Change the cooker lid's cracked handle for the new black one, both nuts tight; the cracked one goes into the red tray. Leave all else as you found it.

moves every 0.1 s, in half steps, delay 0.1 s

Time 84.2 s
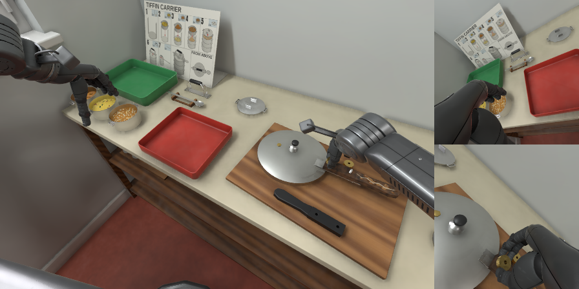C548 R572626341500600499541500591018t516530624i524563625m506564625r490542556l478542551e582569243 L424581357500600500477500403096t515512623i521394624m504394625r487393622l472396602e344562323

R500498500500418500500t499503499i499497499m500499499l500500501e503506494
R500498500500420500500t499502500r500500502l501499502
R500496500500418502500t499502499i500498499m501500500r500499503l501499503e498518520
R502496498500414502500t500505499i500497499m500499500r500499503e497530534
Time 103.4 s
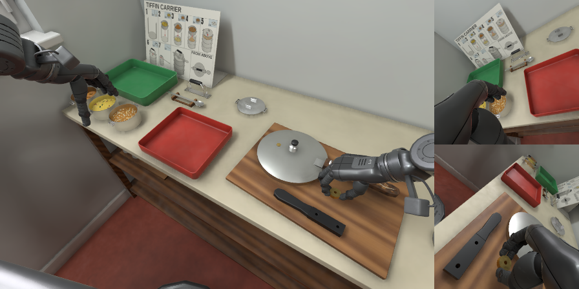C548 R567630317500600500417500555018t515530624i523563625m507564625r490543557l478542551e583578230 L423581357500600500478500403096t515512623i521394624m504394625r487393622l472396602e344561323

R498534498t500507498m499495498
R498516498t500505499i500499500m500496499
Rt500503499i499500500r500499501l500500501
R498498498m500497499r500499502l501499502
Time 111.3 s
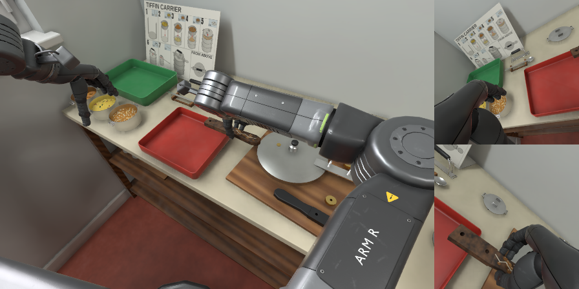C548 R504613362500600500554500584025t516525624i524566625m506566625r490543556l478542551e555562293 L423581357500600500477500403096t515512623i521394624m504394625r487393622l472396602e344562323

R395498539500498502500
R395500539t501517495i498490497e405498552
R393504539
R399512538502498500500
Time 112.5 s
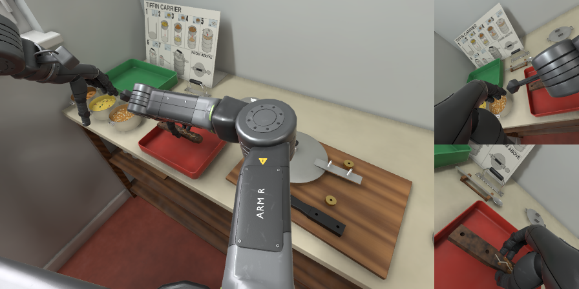C548 R464626378500600500552500586025t515525624i524566625m506566625r490543556l478542551e517569313 L423581357500600500477500403096t515512623i521394624m504394625r487393622l472396602e345561323

hold
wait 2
R506496497
hold
hold
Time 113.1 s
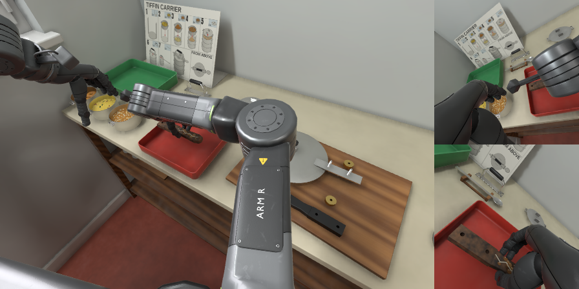C548 R464626378500600500552500586025t515525624i524566625m506566625r490543556l478542551e518569313 L423581357500600500477500403096t515512623i521394624m504394625r487393622l472396602e344561323

hold
R504504498
R508516497
R512532497
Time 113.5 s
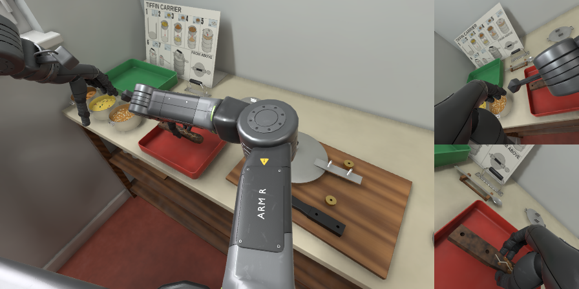C548 R464627378500600500552500586025t515525624i524566625m506566625r490543556l478542551e518570313 L423581357500600500477500403096t515512623i521394624m504394625r487393622l472396602e344561323

R516544496
R516544496
R512538497
R508522497
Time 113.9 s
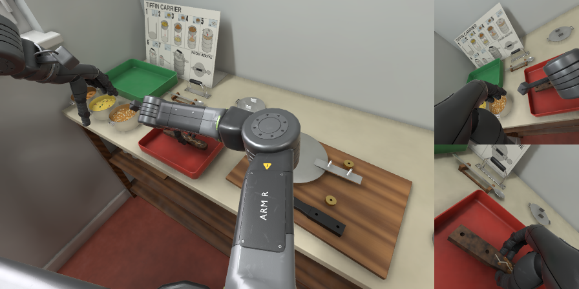C548 R467636378500600500552500586025t515525624i524566625m506566625r490543556l478542551e520574313 L423581357500600500477500403096t515512623i521394624m504394625r487393622l472396602e344561323

R504510498
R502502498
hold
hold
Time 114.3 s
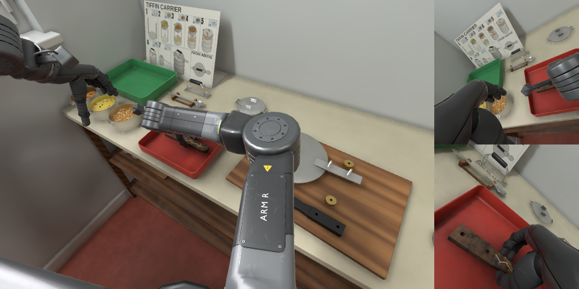C548 R468639378500600500552500586025t515525624i524566625m506566625r490543556l478542551e521576313 L423581357500600500477500403096t515512623i521394624m504394625r487393622l472396602e344561323

hold
R502498498t501509499i499495499m500496499
Rt501500500i500500501m500499500
Rt500499500i500501500m500501500
R502494498t500499500i500502500m500502500
R500480498t500499499i500502499m500503499
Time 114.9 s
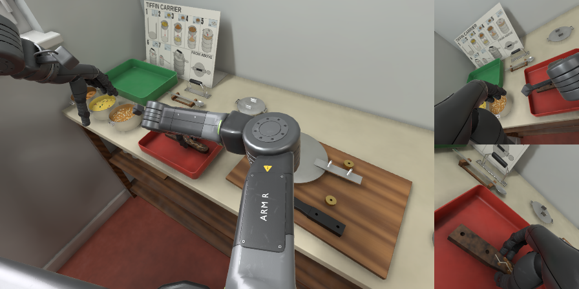C548 R468639378500600500552500586028t515523624i524567626m506566625r490543556l478542551e521577313 L423581357500600500477500403096t515512623i521394624m504394625r487393622l472396602e344561323

R500462498t500498500i500503500m500503500e496476500
R502434498t500492500i500509500m500509500r500498504l501498502e500462498
R504410496500498500500t500491500i500511500m500511500r500499503l500499503e505452493
R515398486500486500500r500498507l501498506e529448485
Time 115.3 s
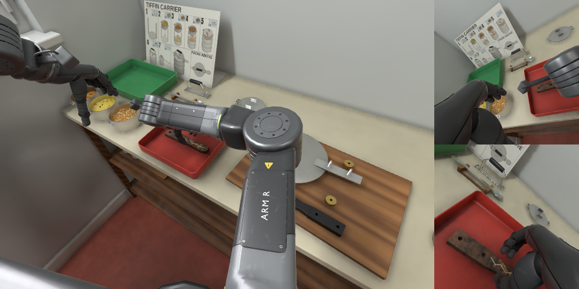C548 R467632378500600500552499586036t515521624i524571626m506571625r490543556l478542551e521572313 L423581357500600500477500403096t515512623i521394624m504394625r487393622l472396602e344562323

R530404475498470500500t500497500m500504500r500500504l500500504e560448472
R550432459498448500500r500500504l500500502
R565464447500432500500r500500502l500500502
R572488440500424500500r500500502
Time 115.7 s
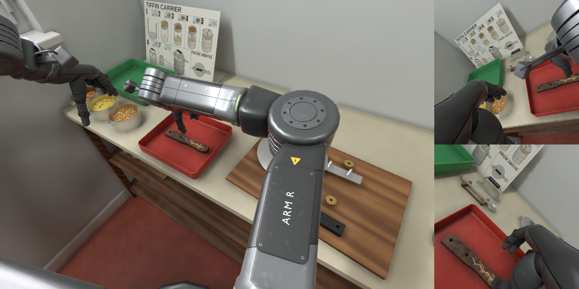C548 R473614374500600500534500594051t515514624i524580625m506580625r490541563l478540556e532563307 L423581357500600500477500403096t515512623i521394624m504394625r487393622l472396602e345561323

R572498440500424502500r500500502
R570502441498422500500l501500501
R571502443500422500500r500499501e594526414
R572502440500422500500
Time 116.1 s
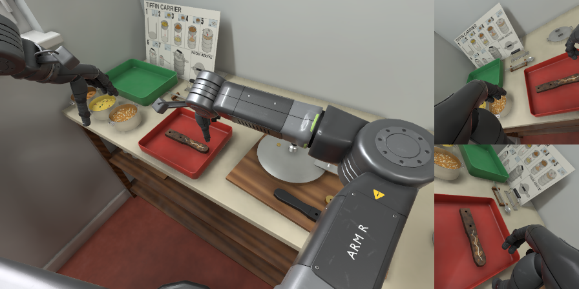C548 R487613362501600500481500598051t515514624i524580625m506580625r490541565l478540558e557567292 L423581357500600500477500403096t515512623i521394624m504394625r487393622l472396602e344562323

R572500440498424502500r500499501l500499501
R573500442498422502500
R573502442498422500500
R571502443498422500500
